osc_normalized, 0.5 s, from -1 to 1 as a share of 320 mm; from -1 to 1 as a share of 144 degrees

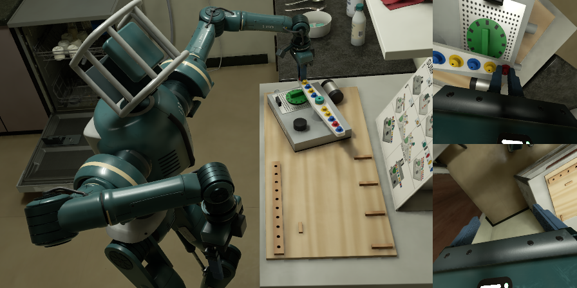R 380 -295 337, 0 0 -100, 0 100 0, 110. L 290 655 115, 1 1 -100, -58 81 0, 13. Base. Camera 709 -885 1236, -35 66 -66, 92 36 -13

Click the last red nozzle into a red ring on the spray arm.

[0.000, 0.000, 0.000, 0.000, 0.000, 0.000, -1.00, -0.001, 0.000, 0.081, -0.001, 0.000, 0.000, 0.99, 0.000, 0.000, 0.000]
